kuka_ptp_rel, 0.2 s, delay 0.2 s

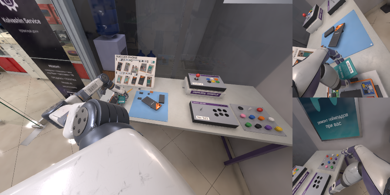R joints 79 54 -66 139 -147 88 -43, 529 -133 417, 58 58 -57, 73 -68 7, 96, tips 15 -12 123, 21 106 124, 4 106 125, -13 107 122, -28 104 102. L joints -49 46 56 84 97 -72 -77, 222 651 71, 0 5 -100, -88 47 2, 53, tips 15 -12 125, 24 -80 126, 6 -80 125, -10 -41 61, -21 -40 55. Torso joints 811. Base. Head 57 46. Camera 94 68 671, 37 58 -72, 84 -54 0

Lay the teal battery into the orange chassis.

R: PTP_REL {A1 -0.02, A2 0.10, A3 0.03, A4 0.04, A5 0.03, A6 -0.06, A7 0.00}
L: PTP_REL {A1 2.74, A2 2.76, A3 -2.42, A4 -9.39, A5 0.86, A6 -3.43, A7 -9.44}
L: GRIP(38.2)
